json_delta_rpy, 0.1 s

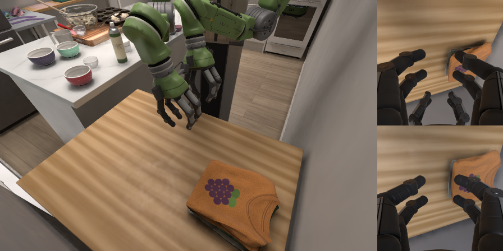R 520 11 203, 7 32 -95, 25 91 33, 42, tips 18 -29 147, 18 29 146, -18 29 147, -18 -29 146. L 398 42 205, 30 25 -92, 25 91 33, 43, tips 18 29 147, 18 -30 146, -18 -29 146, -18 30 146. Base. Camera 880 138 578, -66 -20 -72, -28 96 -2

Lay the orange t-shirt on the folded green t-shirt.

{"right": {"position": {"x": 0.6, "y": 0.0, "z": -0.3}}, "left": {"position": {"x": 0.6, "y": 0.0, "z": -0.2}}}
